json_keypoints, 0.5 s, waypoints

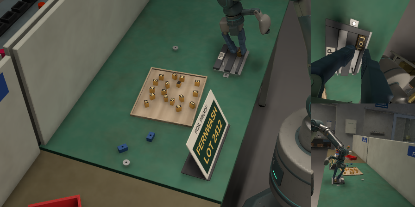R 262 -428 52, -27 11 -96, -90 33 29, 22. Base. Camera 547 1064 1225, 3 -71 -70, -100 -2 -3
{"arm": {"points": [294.7, -440.3, 166.6, 281.0, -434.6, 45.7, 243.6, -420.8, 57.8]}, "base": [0.0, 0.0, 0.000]}

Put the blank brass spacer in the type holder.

{"arm": {"points": [377.3, -394.4, 196.6, 356.8, -385.1, 77.3, 324.7, -372.3, 89.4]}}
